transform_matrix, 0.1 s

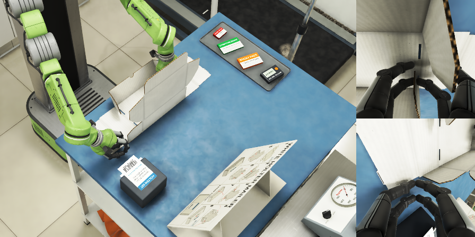R 611 -252 32, 21 52 -83, 20 81 55, 0, tips 18 -7 146, 18 6 146, -18 7 146, -18 -6 146. L 539 85 20, 21 -2 -98, 5 100 -1, 69, tips 19 75 145, 18 -10 144, -18 -6 140, -18 8 140. Base. Camera 1257 -805 1581, -32 43 -84, 73 68 7
right matrix: -0.957 0.196 0.212 0.611 0.280 0.810 0.516 -0.252 -0.071 0.553 -0.830 0.032; gripper: 0.000; thumb: 0.018 -0.007 0.146; index: 0.018 0.006 0.146; middle: -0.018 0.007 0.146; ring: -0.018 -0.006 0.146
left matrix: -0.977 0.049 0.209 0.539 0.047 0.999 -0.016 0.085 -0.209 -0.006 -0.978 0.020; gripper: 0.069; thumb: 0.019 0.075 0.145; index: 0.018 -0.010 0.144; middle: -0.018 -0.006 0.140; ring: -0.018 0.008 0.140
base: 0.000 0.000 0.000

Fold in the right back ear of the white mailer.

right matrix: -0.908 0.344 0.237 0.641 0.418 0.767 0.487 -0.229 -0.014 0.541 -0.841 0.026; thumb: 0.018 -0.004 0.145; index: 0.018 0.004 0.145; middle: -0.018 0.003 0.145; ring: -0.018 -0.003 0.145
left matrix: -0.978 0.051 0.204 0.537 0.050 0.999 -0.010 0.087 -0.204 0.000 -0.979 0.007; gripper: 0.073; thumb: 0.019 0.076 0.145; index: 0.018 -0.013 0.148; middle: -0.018 0.006 0.134; ring: -0.018 -0.005 0.134
